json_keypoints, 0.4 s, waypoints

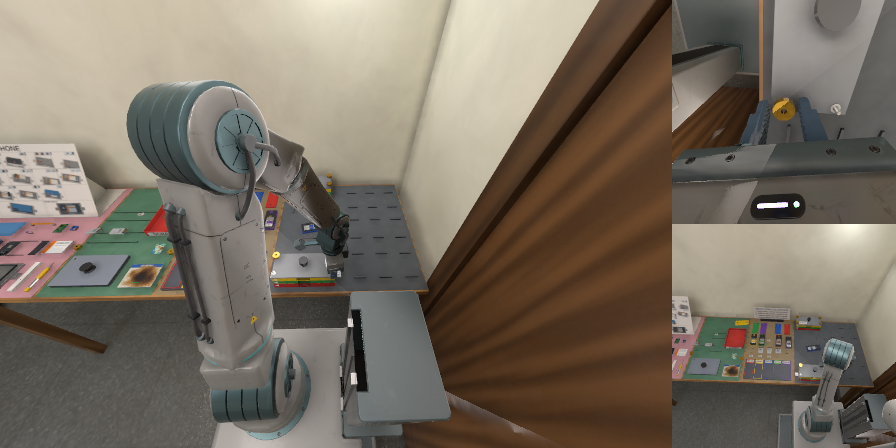R -75 -304 82, 0 0 -100, 17 -99 0, 33. Base. Head -91 47. Camera -79 71 704, -1 -68 -74, -100 2 0
{"arm": {"points": [-75.3, -303.1, 202.4, -79.3, -277.7, 82.3, -70.5, -329.6, 82.5]}, "base": [0.0, 0.0, 0.000], "head": [-1.591, 0.827]}

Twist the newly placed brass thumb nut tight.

{"arm": {"points": [-74.4, -303.0, 201.3, -73.6, -285.4, 81.3, -74.3, -321.2, 81.4]}, "base": [-0.4, 0.0, 0.001], "head": [-1.590, 0.827]}
